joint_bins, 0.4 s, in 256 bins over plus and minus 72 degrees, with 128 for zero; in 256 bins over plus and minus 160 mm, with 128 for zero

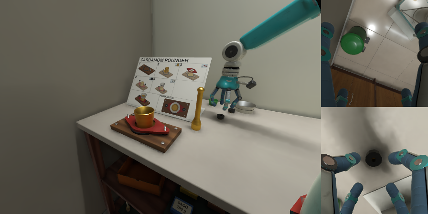R joints 80 101 -110 96 105 -56 -29, 348 -590 71, -1 0 -100, 84 54 0, 55, tips 0 -34 123, 34 0 123, 0 34 123, -34 0 123. L joints 75 81 -40 120 -68 109 -28, 352 319 320, 0 0 -100, 0 -100 0, 126, tips 0 73 123, 73 0 123, 0 -73 123, -73 0 123. Torso joints 458. Base. Head -40 23. Camera 148 -60 268, 71 -59 -39, -64 -77 0

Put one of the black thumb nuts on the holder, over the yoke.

126 126 128 126 129 130 127 110 128 128 128 128 128 128 128 128 128 128 128 128 128 128 128 128 128 128 128 255 128 128 128 128 128 128 128 128 128 128 128 128 128 128 128 128 128 128
